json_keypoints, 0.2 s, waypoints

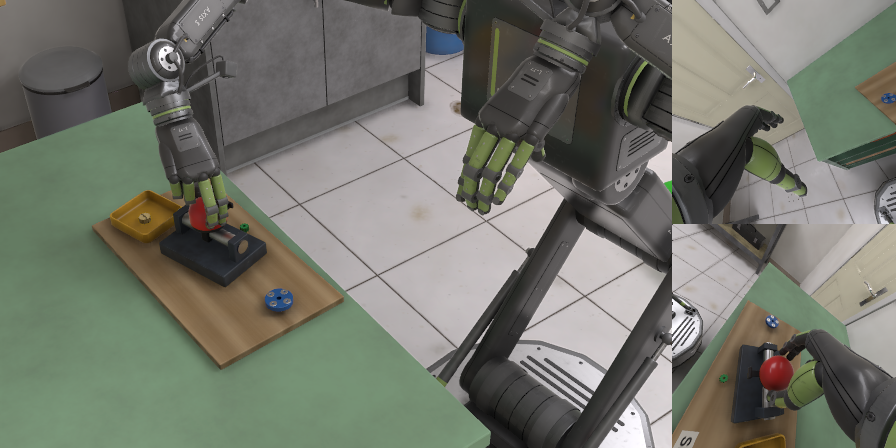R 497 -281 930, 1 0 -100, 23 97 1, 60, tips 15 9 125, 24 85 126, 6 84 126, -10 42 57, -22 42 52. L 378 189 1184, 0 0 -100, -100 0 0, 96, tips 15 12 123, 21 -106 124, 4 -106 125, -13 -107 122, -28 -104 102. Base. Camera 1082 762 1847, -48 -60 -63, -76 65 -3
{"right": {"points": [496.2, -281.5, 1049.7, 487.9, -320.0, 929.4, 506.5, -242.1, 929.9], "thumb": [15.1, 9.3, 124.6], "index": [23.8, 84.8, 125.9], "middle": [5.7, 84.0, 126.1], "ring": [-10.1, 42.4, 56.6], "little": [-21.8, 41.5, 51.5]}, "left": {"points": [377.3, 188.7, 1304.3, 319.5, 188.6, 1184.1, 435.5, 188.6, 1184.4], "thumb": [15.0, 12.0, 123.1], "index": [21.1, -105.7, 124.2], "middle": [4.0, -106.2, 125.3], "ring": [-12.5, -106.9, 121.5], "little": [-28.1, -104.4, 102.2]}, "base": [0.0, 0.0, 0.000]}

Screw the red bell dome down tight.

{"right": {"points": [496.5, -281.1, 1051.6, 495.9, -324.8, 931.6, 498.0, -237.8, 931.5], "thumb": [15.1, 6.3, 123.6], "index": [23.8, 86.8, 124.9], "middle": [6.7, 88.0, 125.1], "ring": [-10.2, 40.6, 60.3], "little": [-21.7, 39.7, 55.3]}, "left": {"points": [377.7, 188.8, 1304.1, 319.9, 188.6, 1184.1, 435.9, 188.6, 1184.2]}, "base": [0.1, -0.1, 0.000]}
